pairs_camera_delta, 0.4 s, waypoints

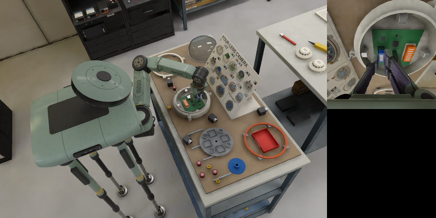R 205 -78 1579, 6 39 92, -93 36 -9, 13. Base. Camera 1312, -14 -59 -80

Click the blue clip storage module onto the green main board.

position x=+3 y=+4 z=+7 rotation rx=+0.1 ry=+0.3 rz=+0.4 grip=-13 | base forward=+0 left=+0 turn_left=+0.0
